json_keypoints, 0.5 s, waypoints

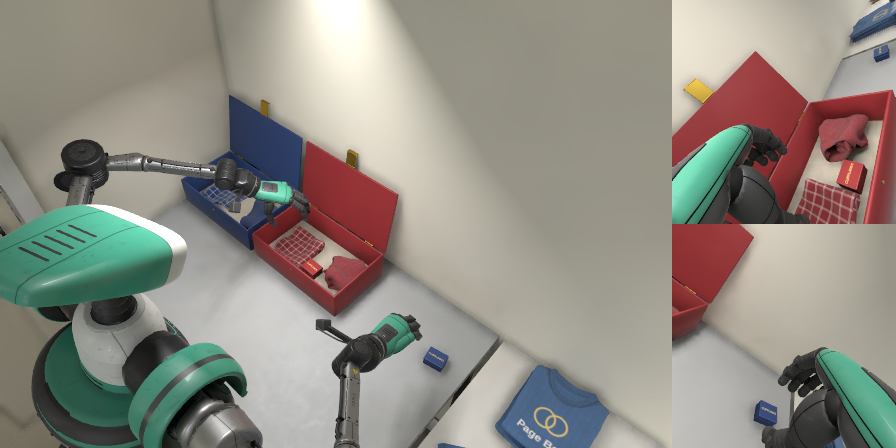R 475 -319 171, 34 0 -94, 94 0 34, 51, tips 15 14 125, 21 79 126, 4 79 125, -12 79 121, -28 81 110. L 575 128 175, 19 -15 -97, -71 66 -24, 73, tips 15 -2 124, 21 -91 125, 4 -91 126, -13 -92 122, -28 -93 108. Base. Camera -59 -652 1205, 50 47 -73, 68 -73 -1
{"right": {"points": [434.9, -319.0, 284.5, 442.0, -318.4, 159.6, 508.6, -318.7, 183.3], "thumb": [15.4, 13.7, 124.5], "index": [21.2, 79.3, 125.9], "middle": [3.7, 79.4, 125.1], "ring": [-12.2, 79.4, 121.4], "little": [-27.6, 81.4, 109.5]}, "left": {"points": [552.7, 146.6, 291.6, 541.9, 158.8, 163.9, 608.3, 97.2, 186.5], "thumb": [14.8, -2.4, 124.3], "index": [21.3, -90.7, 125.4], "middle": [3.6, -90.7, 125.7], "ring": [-12.7, -91.6, 121.8], "little": [-27.7, -93.4, 107.7]}, "base": [0.0, 0.0, 0.000]}

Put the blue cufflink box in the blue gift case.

{"right": {"points": [435.5, -319.0, 285.2, 441.2, -318.4, 160.2, 508.6, -318.7, 183.6], "thumb": [15.5, 13.8, 123.8], "index": [21.2, 79.1, 125.8], "ring": [-12.2, 79.6, 121.4], "little": [-27.6, 81.6, 109.5]}, "left": {"points": [552.8, 147.1, 291.7, 542.1, 159.1, 164.0, 608.3, 97.8, 186.5], "thumb": [14.9, -2.7, 124.3], "index": [21.3, -90.5, 125.3], "middle": [3.6, -90.9, 125.7], "ring": [-12.7, -92.3, 121.7], "little": [-27.7, -93.5, 107.9]}, "base": [-17.2, -11.2, -0.047]}
